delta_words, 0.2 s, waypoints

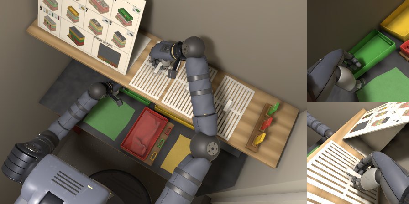R 45 938 494, 0 100 0, -86 0 50, 9, tips 15 34 124, 21 58 125, 4 58 125, -12 53 122, -28 55 110. L -136 1283 527, 0 100 0, -58 0 -82, 34, tips 15 -22 124, 21 -72 125, 4 -72 125, -13 -72 122, -28 -74 110. Base. Camera 2115, 2 94 35, 100 -3 0

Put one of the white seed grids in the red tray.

R down 1 tipaway 0 close 9t502518494i499488496m501495498r500499500l500498500 L right 0 open 1t500500500i500500500m500500500r500500500l500500500 B500500500
